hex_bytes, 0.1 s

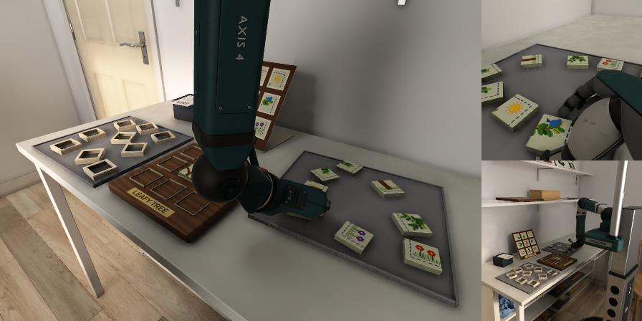R 129 329 396, 21 73 65, 95 0 -31, 34, tips 15 12 125, 15 79 125, 6 43 74. Camera 351, 1 50 87, 100 -2 0

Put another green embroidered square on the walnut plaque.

7F87FC807800800800B167FE8128008007EE800800800800
